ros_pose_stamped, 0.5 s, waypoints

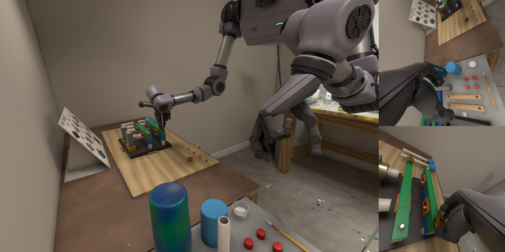R 404 -398 142, 0 0 -100, -60 -80 0, 24, tips 13 26 124, 22 66 125, 5 65 125, -12 43 56, -28 40 51. L 450 343 298, 4 38 -93, -52 80 30, 65, tips 15 -7 125, 24 -86 125, 5 -87 125, -11 -40 66, -27 -37 60. Base. Camera 772 510 466, -49 -81 -32, -84 53 -5
right_pose: {position: {x: 0.4040, y: -0.3985, z: 0.1425}, orientation: {x: 0.949, y: -0.314, z: -0.001, w: 0.002}}
right_gripper: {position: 0.0244}
right_thumb: {thumb_x: 0.0133, thumb_y: 0.0263, thumb_z: 0.1240}
right_index: {index_x: 0.0222, index_y: 0.0661, index_z: 0.1251}
right_middle: {middle_x: 0.0050, middle_y: 0.0652, middle_z: 0.1250}
right_ring: {ring_x: -0.0118, ring_y: 0.0433, ring_z: 0.0558}
right_little: {little_x: -0.0277, little_y: 0.0398, little_z: 0.0511}
left_pose: {position: {x: 0.4498, y: 0.3425, z: 0.2979}, orientation: {x: -0.261, y: 0.946, z: 0.179, w: 0.072}}
left_gripper: {position: 0.0647}
left_thumb: {thumb_x: 0.0152, thumb_y: -0.0071, thumb_z: 0.1246}
left_index: {index_x: 0.0241, index_y: -0.0865, index_z: 0.1253}
left_middle: {middle_x: 0.0050, middle_y: -0.0873, middle_z: 0.1251}
left_ring: {ring_x: -0.0113, ring_y: -0.0403, ring_z: 0.0660}
left_little: {little_x: -0.0270, little_y: -0.0375, little_z: 0.0596}
base: {forward: 0.0000, left: 0.0000, turn_left: 0.000}

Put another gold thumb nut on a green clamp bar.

right_pose: {position: {x: 0.4040, y: -0.3992, z: 0.1433}, orientation: {x: 0.993, y: 0.120, z: -0.004, w: -0.001}}
right_gripper: {position: 0.0310}
right_thumb: {thumb_x: 0.0136, thumb_y: 0.0235, thumb_z: 0.1236}
right_index: {index_x: 0.0222, index_y: 0.0693, index_z: 0.1251}
right_middle: {middle_x: 0.0050, middle_y: 0.0685, middle_z: 0.1245}
right_ring: {ring_x: -0.0117, ring_y: 0.0434, ring_z: 0.0558}
right_little: {little_x: -0.0274, little_y: 0.0395, little_z: 0.0508}
left_pose: {position: {x: 0.4499, y: 0.3428, z: 0.2977}, orientation: {x: -0.261, y: 0.946, z: 0.179, w: 0.072}}
left_gripper: {position: 0.0648}
left_thumb: {thumb_x: 0.0153, thumb_y: -0.0071, thumb_z: 0.1245}
left_index: {index_x: 0.0245, index_y: -0.0863, index_z: 0.1256}
left_middle: {middle_x: 0.0050, middle_y: -0.0878, middle_z: 0.1252}
left_ring: {ring_x: -0.0113, ring_y: -0.0403, ring_z: 0.0653}
left_little: {little_x: -0.0271, little_y: -0.0372, little_z: 0.0598}
